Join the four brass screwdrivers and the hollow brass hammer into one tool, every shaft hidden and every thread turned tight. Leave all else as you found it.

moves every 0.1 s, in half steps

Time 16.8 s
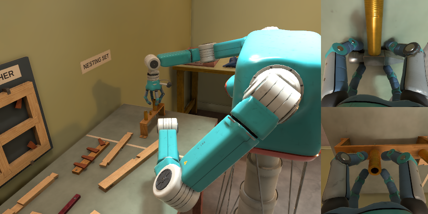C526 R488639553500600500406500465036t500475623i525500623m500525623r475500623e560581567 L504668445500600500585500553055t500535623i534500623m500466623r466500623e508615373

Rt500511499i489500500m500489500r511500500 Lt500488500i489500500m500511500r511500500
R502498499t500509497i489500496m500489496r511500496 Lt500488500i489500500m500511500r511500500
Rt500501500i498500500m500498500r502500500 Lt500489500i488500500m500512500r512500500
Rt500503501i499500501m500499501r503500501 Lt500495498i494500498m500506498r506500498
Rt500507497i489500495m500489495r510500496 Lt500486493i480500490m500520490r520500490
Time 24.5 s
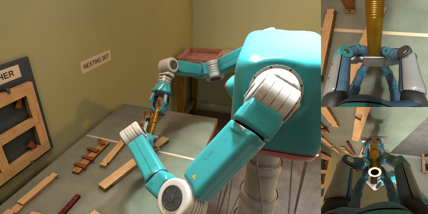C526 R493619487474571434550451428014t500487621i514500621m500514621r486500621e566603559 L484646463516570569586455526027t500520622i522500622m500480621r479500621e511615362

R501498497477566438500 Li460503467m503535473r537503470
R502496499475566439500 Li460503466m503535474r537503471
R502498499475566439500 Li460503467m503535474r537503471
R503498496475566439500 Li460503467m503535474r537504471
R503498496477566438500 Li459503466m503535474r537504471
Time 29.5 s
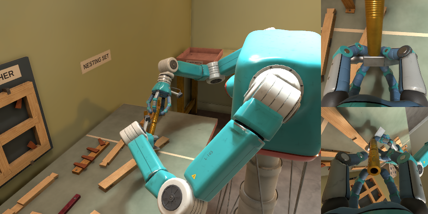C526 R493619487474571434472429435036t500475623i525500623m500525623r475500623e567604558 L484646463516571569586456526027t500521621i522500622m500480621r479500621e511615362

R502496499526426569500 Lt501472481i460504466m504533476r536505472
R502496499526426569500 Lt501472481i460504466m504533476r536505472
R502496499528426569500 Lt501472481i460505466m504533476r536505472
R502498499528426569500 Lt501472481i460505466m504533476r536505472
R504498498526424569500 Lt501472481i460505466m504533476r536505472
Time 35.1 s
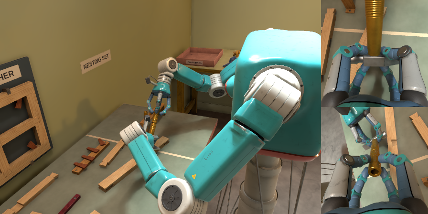C526 R493620487474571434488565575024t500482622i519500622m500519622r482500622e568616543 L484646463516570569586455526027t500521622i522500622m500480621r479500621e511615362

R503496501526426569500t500495500 Lt501472482i460506465m506531479r534507474
R503496501526424569500r496500501 Lt501472482i460506465m506531479r534507474
R502498499526424569500t500498501i502500501 Lt501472482i460506465m506531479r534507474
R502498499527424571500 Lt501472482i460506465m506531479r534507474
R502498499527424571500 Lt501472482i460506465m506531479r534507474
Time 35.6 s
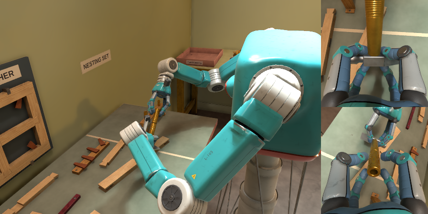C526 R493620487474571434413512548034t500476623i524500623m500524623r476500623e568611550 L484646463516571569586456526027t500521622i522500622m500480621r479500621e511615362

R502496499526424569500 Lt501472482i460506465m506531479r534507474
R502496499526424569500 Lt501472482i460506465m506531479r534507474
R502498499527424571500 Lt501472482i460506465m506531479r534507474
R504498498527424571500 Lt501472482i460506464m506531479r534507474
R504496500527424571500 Lt501472482i460506464m506531479r534507474
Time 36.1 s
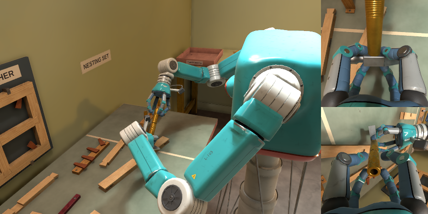C526 R493620487474571434418448476034t500476623i524500623m500524623r476500623e567607555 L484646463516571569586456526027t500521622i522500622m500480621r479500621e511615362

R503496501527424571500 Lt501472482i460506464m506531479r534507474
R502498499526424569500 Lt501472482i460506464m506531479r534507474
R502498499526424569500 Lt501472482i460506464m506531479r534508474
R502496499527424571500 Lt501472482i460506464m506531479r534508474
R502496499527424571500 Lt501472482i460506464m506531479r534508474
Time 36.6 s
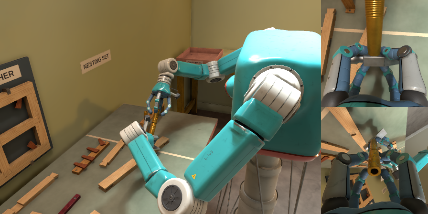C526 R493620487474570434500432427034t500476623i524500623m500524623r476500623e567603559 L484646463516571569586456526027t500521622i522500622m500480621r479500621e511615362

R502498499529424570500 Lt501472482i460506464m506531479r534508474
R503498501527424571500 Lt501472482i460506464m506531479r534508474
R503496501527424571500 Lt501472482i460506464m507530479r534508474
R502496499527424571500 Lt501472482i460506464m507530479r534508474
R501496497527424571500 Lt501472482i460506464m507530480r534508474
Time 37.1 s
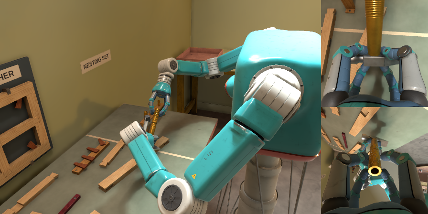C526 R493619487474571434582481447034t500476623i524500623m500524623r476500623e566600561 L484646463516571569586456526027t500521622i522500622m500480621r479500621e511615362

R502498499526424569500 Lt501472482i460506464m507530480r534508474
R503498501526424569500 Lt501472482i460506464m507530480r534508474
R503496501527424571500 Lt501472482i460506464m507530480r534508474
R502496499525432566500 Lt501472482i460506464m507530480r534508474
R502498499514460538500 Lt501472482i460506464m507530480r534508474
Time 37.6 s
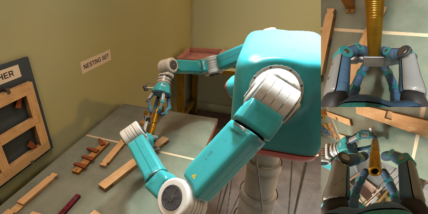C526 R493619487474571434588546515034t500476623i524500623m500524623r476500623e565597563 L484646463516571569586456526027t500521622i522500622m500480621r479500621e511615362

R502498499505486511500 Lt501472482i460506464m507530480r534508474
Lt501472482i460506464m507530480r534508474
Lt501472482i460506464m507530480r534508474
Rt500506500i494500500m500496501r505500500 Lt501472482i460507464m507530480r534508474
R504496500499504498500t500511500i489500500m500489501r511500500 Lt501472482i460507464m507530480r534508474
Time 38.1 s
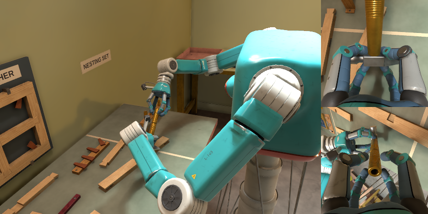C526 R493620487475571434585549521030t500479624i522500624m500523623r478500623e565597563 L484646463516571569586456526027t500521622i522500622m500480621r479500621e511615362

R504494500497506495500t500507497i490500496m500492497r509500496 Lt501472482i460507464m507530480r534508474
R503494501495512489500t500503500i496500500m500497500r503500500 Lt501473482i460507464m507530480r534508474
R502496499492522479500t500503499i496500498m500496498r503500499 Lt501472482i460507464m507530480r534508474
R502498499485546459500t500512495i484500493m500484493r514500494 Lt501472482i460507464m507530481r534508475
R504498498478566440500t500519489i473500483m500473484r525500484e504516489 Lt501472482i460507464m507530481r534508475
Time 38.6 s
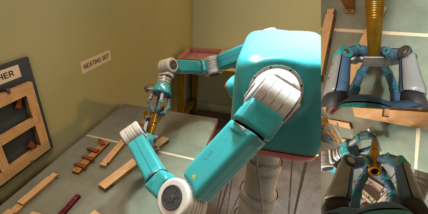C526 R493619487474571434596527492016t500486623i515500623m500515622r485500622e565597563 L484646463516570569586456526027t500521622i522500622m500480621r479500621e511615362

R504498498474574432500t500518489m500474484r525500484 Lt501472482i460507464m507530481r534508475
R501498497473576429500t500514492i479500487m500479488r520500488 Lt501472482i460507464m507530481r534508475
R502498499472578427500t500514492r519500489 Lt501472482i460507464m507530481r534508475
R502496499473578429500 Lt501472482i460507464m507530481r533508475
R504496498473578429500 Lt501472482i460507464m507529481r533509475
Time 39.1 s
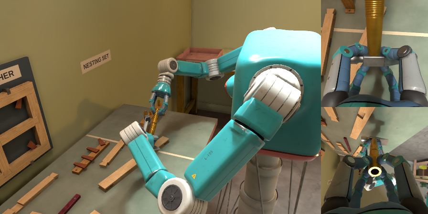C526 R493620487474571434561459432015t500486622i515500622m500515622r486500622e566601560 L484646463516570569586456526027t500521622i522500622m500480621r479500621e511615362

R504496498473576429500 Lt501472482i460507464m507529481r533509475
R502496499473576429500 Lt501472482i460507464m507529481r533509475
R502498499473578429500 Lt501472482i460507464m507529481r533509475
R502498499473578429500 Lt501472482i460507464m507529481r533509475
R504496498473576429500 Lt501472482i460507464m507529481r533509475
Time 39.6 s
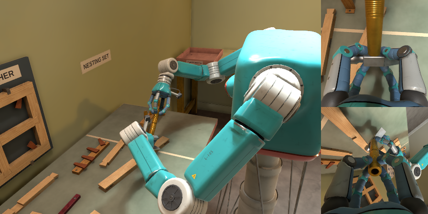C526 R493620487474571434477429433015t500486622i515500622m500515622r486500622e567605557 L484646463516570569586456526027t500521622i522500622m500480621r479500621e511615362

R502496499473576429500 Lt501472482i460507464m507529481r533509475
R502496499473576429500 Lt501472482i460507464m507529481r533509475
R502496499473576429500 Lt501473482i460507464m507529481r533509475
R502496499473578429500 Lt501473482i460507464m508529481r533509475
R502498499473578429500 Lt501472482i460507464m508529481r533509475
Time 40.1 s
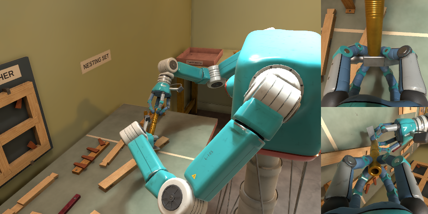C526 R493620487474571434405468503015t500486622i515500622m500515622r486500622e567608553 L484646463516570569586455526027t500521622i522500622m500480621r479500621e511615362

R502498499473576429500 Lt501472482i460507464m508529481r533509475
R502496499473576429500 Lt501472482i460507464m508529481r533509475
R502496499473578429500 Lt501473482i460507464m508529481r533509475
R504496498473578429500 Lt501473482i460507464m508529481r533509475
R504496498473576429500 Lt501472482i460507464m508529481r533509475
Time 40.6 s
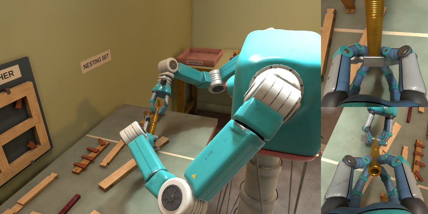C526 R493620487474571434434537566015t500486622i515500622m500515622r486500622e568613548 L484646463516570569586455526027t500521622i522500622m500480621r479500621e511615362

R502496499473576429500 Lt501472482i460507464m508529481r533509475
R502498499473578429500 Lt501472482i460507464m508529481r533509475
R502498499473578429500 Lt501473482i460507463m508529481r533509475
R502496499473570435500 Lt501473482i460507463m508529481r533509475
R502496499486540460500 Lt501472482i460507464m508529481r533509475
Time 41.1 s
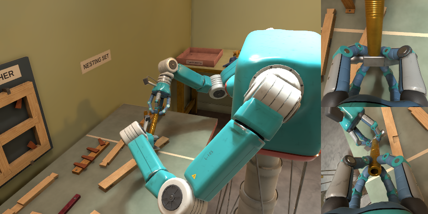C526 R493620487474570434519571568015t500486622i515500622m500515622r486500622e568617541 L484646463516570569586455526027t500521622i522500621m500480621r479500621e511615362

R502496499497514488500 Lt501472482i460507464m508529481r533509475
R502496499500502500500 Lt501472482i460507464m508529481r533510475
Lt501473482i460507463m508529481r533510475
Rt500510495i485500492m500485492r514500493 Lt501473482i460507464m508529481r533510475
R502496499502496504500t500503498i495500498m500495498r504500498 Lt501472482i460507464m508529481r533510475
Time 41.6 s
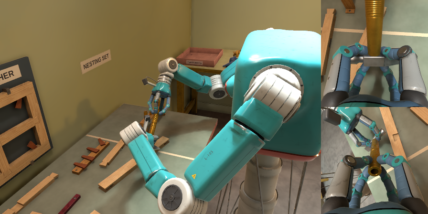C526 R493620487474571434522570567016t500486622i515500622m500515622r485500622e568617541 L484646463516570569586455526027t500521622i522500621m500480621r479500621e511615362

R502496499504490509500t500499500i501500500m500501500r499500500 Lt501472481i460507463m508529481r533510475
R502498499507478519500t500498500i502500500m500502500r498500500 Lt501472482i460507464m508529481r533510475
R502498499511464532500t500497500i503500500m500503500r497500500 Lt501473482i460507464m508529481r533510475
R502498499520446550500t500495500i504500500m500504500r496500500 Lt501473482i460507463m508529481r533510475
R502496499524434564500t500494500i506500500m500506500r494500500 Lt501472482i460507464m508529481r533510475
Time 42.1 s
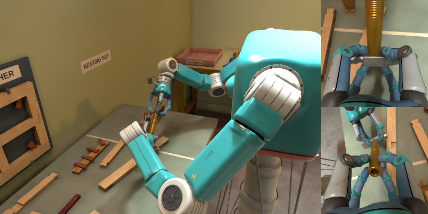C526 R493620487474571434476561575025t500481623i519500623m500520623r481500622e568615544 L484646463516570569586455526027t500521622i522500621m500480621r479500621e511615362

R503496501526428568500t500495500 Lt501472482i460507464m508529482r533510476
R504496498526426569500 Lt501472482i460507463m508529481r533510475
R502498499526424569500r498500501 Lt501473482i460507463m508529481r533510475
R502498499526424569500 Lt501473482i460507463m508529481r533510475
R502498499526426568500 Lt501472482i460507464m508529481r533510475
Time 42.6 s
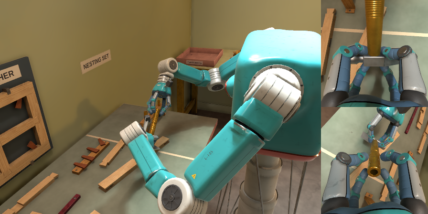C526 R493620486474571434408504540033t500477623i523500623m500524623r476500623e568611550 L484646463516571569586456526027t500521622i522500621m500480621r479500621e511615362

R503498501526426569500 Lt501472482i460507464m508529482r533510476
R503496501526426569500 Lt501472482i460507463m508529481r533510475
R502496499526426569500 Lt501473482i460507463m508529481r533510475
R502496499526426569500 Lt501473482i460507463m508529481r533510475
R502498499528426569500 Lt501472482i460507463m508529481r533510475
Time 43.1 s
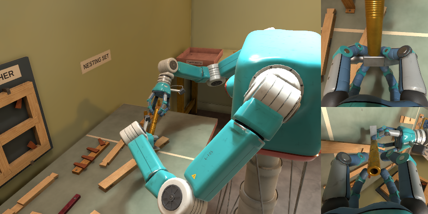C526 R493620487474571434424443469033t500477623i523500623m500524623r476500623e567607555 L484646463516571569586456526027t500521622i522500621m500480621r479500621e511615362

R504498498526426569500 Lt501472482i460507464m508529482r533510476
R502496499526426569500 Lt501472482i460507463m508529481r533510475
R502496499526424569500 Lt501473482i460507463m509529481r533510475
R503496501526424569500 Lt501473482i460507463m509529481r533510475
R503498501526426569500 Lt501472482i460507463m509529481r532510475
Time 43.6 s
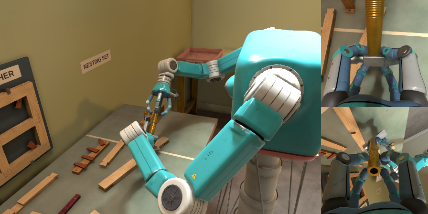C526 R493620487474571434508434426033t500477623i523500623m500524623r476500623e567603559 L484646463516571569586456526027t500521622i522500621m500480621r479500621e511615362

R502498499526426569500 Lt501472482i460507464m509529482r532510476
R502498499526426569500 Lt501473482i460507463m509529481r532510475
R502496499526426569500 Lt501473483i460507464m509529482r532510476
R502496499526426569500 Lt501472482i460507464m509529481r532510476
R504498498528426569500 Lt501472482i460507464m509529481r532510476
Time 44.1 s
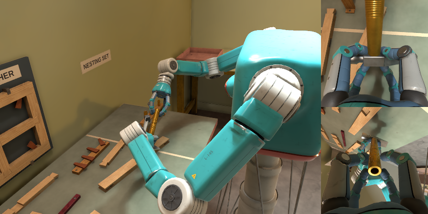C526 R493620487474571434585484450033t500477623i523500623m500524623r476500623e566600561 L484646463516571569586456526027t500521622i522500621m500480621r479500621e511615362

R502498499526426569500 Lt501473482i460507464m509529481r532510476
R502496499526426569500 Lt501473483i460507464m509529482r532510476
R503496501526426569500 Lt501472482i460507464m509529481r532510476
R502496499524432564500 Lt501472482i460507464m509529481r532510476
R502498499514460538500 Lt501473482i460507464m509529481r532510476
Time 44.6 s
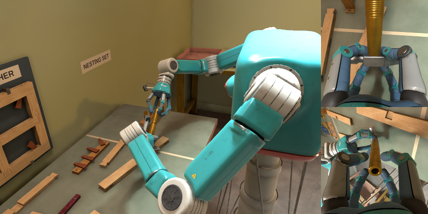C526 R493619487474571434588545514033t500477623i523500623m500524623r476500623e565597563 L484646463516571569586456526027t500521622i522500621m500480621r479500621e511615362

Lt501473482i460507463m509529481r532510476
R503498501501498502500 Lt501472482i460507463m509529481r532510476
Lt501472482i460507464m509529481r532510476
Lt502473482i460507463m509529481r532510476
Rt500504500i496500500m500496500r505500500 Lt502473482i460507463m509529481r532510476
R502496499499502498500t500508500i492500500m500491500r509500500 Lt502473482i460507463m509529481r532510476
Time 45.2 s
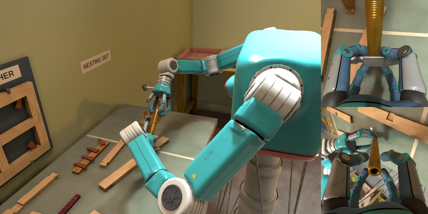C526 R493620487474571434587547516030t500479623i522500623m500522623r478500623e566597563 L484646463516571569586456526027t500521622i522500621m500480621r479500621e511615362

R502494499499506494500t500506498i489500496m500490497r511500496 Lt502472482i460507464m509529481r532510476
R502494499497512488500t500502500i497500500m500498500r503500500 Lt502472482i460507464m509529481r532510476
R502496499492522479500t500503501i499500501m500497501r503500501 Lt502473482i460507463m509529481r532510476
R502498499484542461500t500502501i502500501m500503501r498500501 Lt502473482i460507463m509529481r532510476
R501500497478562444500t500504500 Lt502473482i460507463m509529481r532510476
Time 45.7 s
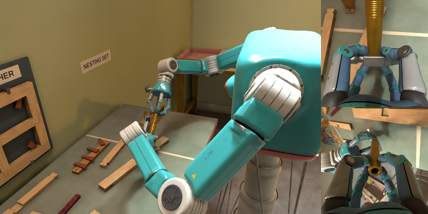C526 R493619487474571434596525489020t500484623i518500623m500518623r484500623e565597563 L484646463516571569586455526027t500521622i522500621m500480621r479500621e511615362

R503498496476570436500t500508495i485500492m500485492r515500492 Lt502472482i460507463m509529481r532510476
R504496498475570434500t500517489i471500482m500472483r528500482e502516490 Lt502472482i460507464m509529482r532510477
R504496498475570434500i474500484 Lt502472482i460507463m509529481r532510476
R502498499475572434500i476500486m500477486r523500486 Lt502473482i460507463m509529481r532510476
R502496499475572434500i476500485m500476486r523500485 Lt502473482i460507463m509529481r532510476
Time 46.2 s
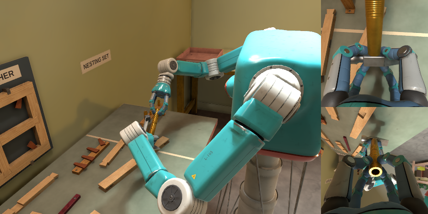C526 R493620487474571434563461433015t500486622i515500622m500515622r487500622e566601560 L484646463516570569586456526027t500521622i522500621m500480621r479500621e511615362

R502496499475570434500i475500484m500476485r524500484 Lt502472482i460507463m509529481r532510476
R502496499475572434500t500516490i474500484m500475484r525500484 Lt502472482i460507464m509529481r532510477
R502496499475572434500i474500483m500474483r525500483 Lt502473482i460507463m509529481r532510476
R504496498473572435500t500517489i473500482r526500482 Lt502473483i460507464m509529481r532510477
R504496500473570435500m500473482 Lt502472482i460507464m509529481r532510477
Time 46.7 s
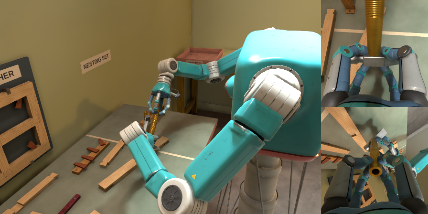C526 R493620487474571434478429433015t500487622i515500622m500515622r487500622e566604558 L484645463516570569586456526027t500521622i522500621m500480621r479500621e511615362

R503496501475570434500t500518488i472499481r527499481 Lt502472482i460507464m509529481r532510477
R502496499476568436500m500472481r528499480 Lt502472482i460507464m509529481r532510477
R502496499479556448500i471499480m500471480r528499480 Lt502473483i460507464m509529481r532510477
R502496499486542460500t500519487i470499479r529499479 Lt502473483i460507464m509529481r532510477
R502496499488538466500i470499478m500470479r529499478 Lt502473482i460507464m509529481r532510477
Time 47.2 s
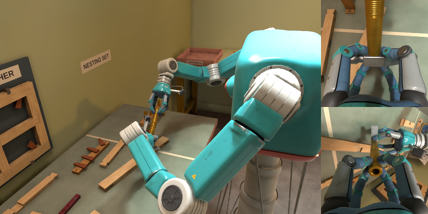C526 R493620487475571434420447473015t500487621i515500622m500515622r487500622e567607555 L484645463516570569586455526027t500521622i522500621m500480621r479500621e511615362

R502496499486538467500t500520486i468499477m500469477r531499477 Lt502472482i460507464m510529481r532510477
R502496499486536467500t500521486i468499476m500468476r531499476 Lt502473482i460507464m510529481r532510477
R503496501486536467500i468499476r531499476 Lt502473483i460507464m510529481r532510477
R503496501487538464500i468499476r531499476 Lt502473483i460507464m510529481r532510477
R503496501488536466500 Lt502473483i460507464m510529481r532510477
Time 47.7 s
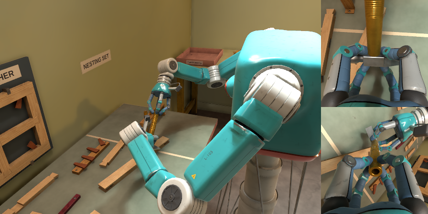C526 R493620487474571434405471506015t500487621i515500622m500515622r487500622e567609553 L484645463516570569585455526027t500520621i522500621m500480622r479500621e511615363

R502496499491526476500i468499476r531499476 Lt502473483i460507463m510529480r532510477
R502496499503494507500i467499476r531499476 L502496499t502473483i460507463m510529480r532510477
R502496499t500519487i466499475m500467475r529499477 Lt502473483i460507464m510529480r532510477
R502496499503494505500i466499474r529499477 Lt502473483i460507464m510529480r532510477
Rt500518487i466499474r529499477 Lt502473483i460507464m510529480r531510477
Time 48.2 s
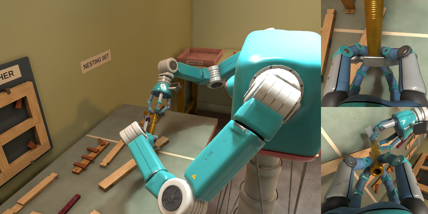C526 R493620487474571435404474509014t500488621i516500622m500516622r489500621e567609553 L484645463516570570585455526027t500520621i522500621m500480622r479500621e511615362

Lt502473483i460507464m510529480r531510477
Rt500513492i474499484m501474484r522499486 Lt502473483i460507464m510529480r531510477
Rt500504498i492500497m500492497r507500497 L502496499498502501500t502473483i460507464m510529480r531510477
R503496501501498502500t500499500i501500500m500501500r499500500 Lt502473483i460507464m510529480r531510477
R503494501501496502500t500498500i502500500m500502500r498500500 Lt502473483i460507464m510529480r531510477
R504492503503492505500t500497499i503500499m500502499r497500499 Lt502473483i460507464m510529480r531510477
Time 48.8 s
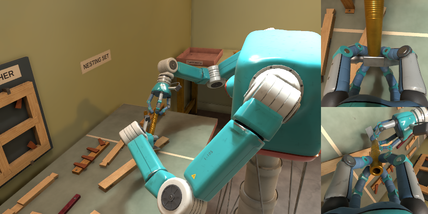C526 R493619487475571434404473507020t500485622i519500623m500519623r485500622e567609553 L484646463516570569586455526027t500520621i522500621m500479622r479500621e511615363

R506484508507480519500t500496500i504500500m500503500r496500500 Lt502473483i460507464m510529480r531510477
R509478518513466532500t500492501i505500500m500505500r492500500 Lt502473483i460507464m510529480r531510477
R509472529519450544500t500492502r492500501 Lt502473483i460507464m510529480r531510477
R506470537525438552500t500495501 Lt502473483i460507464m510529480r531510477
R496480546537432549500r497500501 Lt502473483i460507464m510529480r531510477
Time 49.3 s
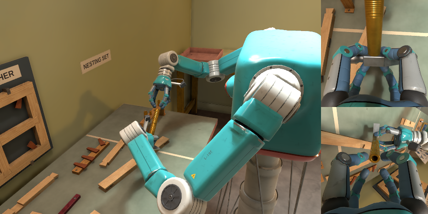C526 R494614494476573437427443462033t500476623i524500623m500523623r476500623e567603559 L484646463516571569586456526027t500521622i522500621m500479621r479500621e511615363

R483496557546432540500 Lt502473483i460507464m510529480r531510477
R471508565552432530500 Lt502473483i460507464m510529480r531510477
R462516569557432522500 Lt502473483i460507464m510529480r531510477
R458520571556430515500 Lt502473483i460507464m510529480r531510477
R458522571553428510500 Lt502473483i460507464m510529480r531510477
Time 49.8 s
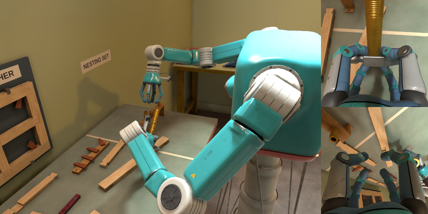C526 R485618513490594468484466407034t500476623i524500623m500524623r475500623e556586561 L484646463516571569586456526028t500521622i522500621m500479621r479500621e511615363

R460522570551426505500 Lt502473483i460507464m510529480r531510477
R464522564548430499500 Lt502473483i460507464m510529480r531510477
R470528550538444495500 Lt502473483i460507464m510529480r531510477
R481536534524460495500 Lt502473483i460507464m510529480r531510477
R493542517513478498500 Lt502473483i460507464m510529480r531510477
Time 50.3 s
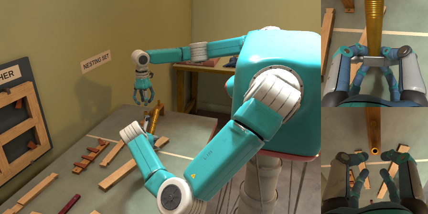C526 R477626527501600498532498405034t500476623i524500623m500524623r475500623e546576552 L484646463516571569586456526028t500521622i522500621m500479621r479500621e511615363

R500542504 Lt502473483i460507464m510529480r531510477
R503534501 Lt502473483i460507464m510529480r531510477
R504520498 Lt502473483i460507464m510529480r531510477
Lt502473483i460507464m510529480r531510477
Lt502473483i460507464m510529480r531510477
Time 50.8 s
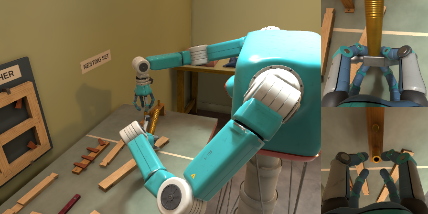C526 R477634528500600500535499406034t500476623i524500623m500524623r475500623e546580551 L484646463516571569586456526028t500521622i522500621m500479621r479500621e511615363

R502496499 Lt502473483i460507464m510529480r531510478
Lt502473483i460507464m510529480r531510478
R502498499 Lt502473483i460507465m510529480r531510478
R504502498 Lt502473483i460507465m510530480r531510478
R505508497 Lt502473483i460507465m510530480r531510478
R505516497 Lt502473483i460507465m510530480r531510478
R505520497 Lt502473483i460507464m510530480r531510478
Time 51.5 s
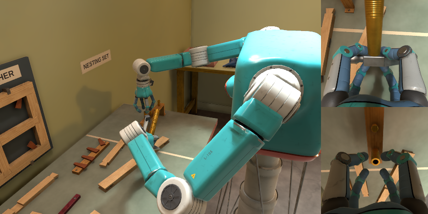C526 R477638528500600500535499406034t500476623i524500623m500524623r475500623e547581550 L484646463516571569586456526027t500521622i522500621m500480621r479500621e511615363

R504522500 Lt502473483i460507464m511530480r531510478
R504522500 Lt502473483i460507465m511530480r531510478
R504516498 Lt502473483i460507465m511530480r531510478
R501510497 Lt502473483i460507465m511530480r531510478
R502504499 Lt502473483i460507465m511530480r531510478
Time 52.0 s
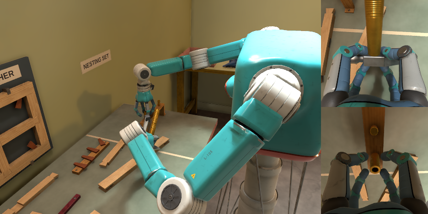C526 R477643528500600499535499406034t500476623i524500623m500524623r475500623e547584549 L484646463516571569586456526027t500521622i522500621m500480621r479500621e511615363

Lt502473483i460507465m511530480r531510478
Lt502473483i460507465m511530480r531510478
Lt502473483i460507465m511530480r531510478
Rt500504501i496500501m500496501r505500500 Lt502473483i460507465m511530480r531510478
Rt500511501i489500501m500489501r512500500 Lt502473483i460507465m511530480r531510478
Rt500512500i488500500m500489500r513500500 Lt502473483i460507465m511530480r531510478
Rt500504498i493500497m500494497r507500497 Lt502473483i460507465m511530480r531510478
